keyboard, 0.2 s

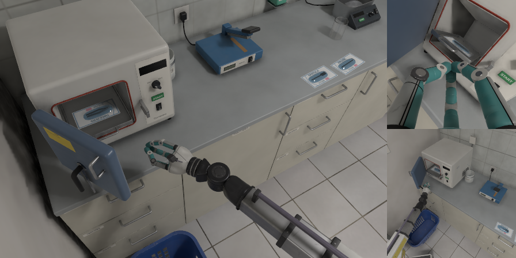R -152 817 573, -89 2 46, 46 0 89, 0, tips 0 -8 147, 6 3 148, -6 3 148. Camera 989, -1 78 62, 100 1 0

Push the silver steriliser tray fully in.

> a1 f16
